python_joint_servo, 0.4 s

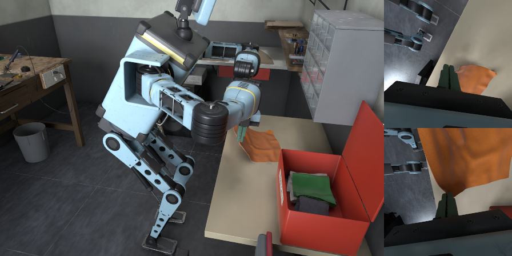R joints 117 46 -89 124 -90 90 -21, 405 -178 95, -8 1 -100, 99 14 -8, 2. L joints 116 24 -89 121 88 -88 22, 368 37 97, -7 -6 -100, 96 26 -8, 2. Torso joints 338. Base. Camera 430 -1146 672, -19 85 -49, 97 22 0
right.servo_j([2.037, 0.808, -1.559, 2.157, -1.566, 1.574, -0.361])
right.gripper.move(0.002)
left.servo_j([2.022, 0.411, -1.552, 2.110, 1.539, -1.534, 0.391])
left.gripper.move(0.002)
torso.move(0.338)
base.move(0.000, 0.000, 0.000)

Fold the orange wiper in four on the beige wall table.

right.servo_j([2.133, 0.740, -1.499, 2.214, -1.399, 1.634, -0.168])
right.gripper.move(0.000)
left.servo_j([2.087, 0.510, -1.450, 2.200, 1.699, -1.595, 0.275])
left.gripper.move(0.000)
